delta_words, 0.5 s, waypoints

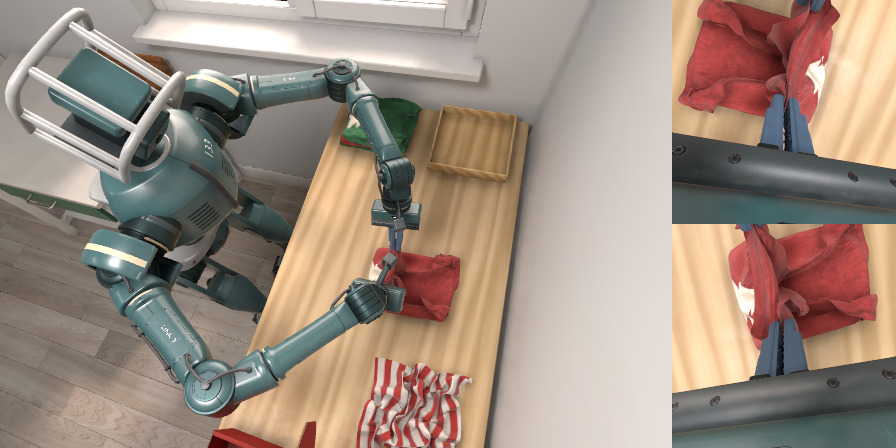R -8 913 255, 21 90 38, 95 -9 -30, 3. L 20 909 367, -4 90 -43, -98 5 21, 4. Base. Camera 1045, -13 89 43, 99 14 0

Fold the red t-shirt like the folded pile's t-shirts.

R right 47 down 51 near 12 tipnear 1 tipright 2 close 2 L right 49 down 50 near 12 tipnear 1 tipright 2 close 2 B500500500
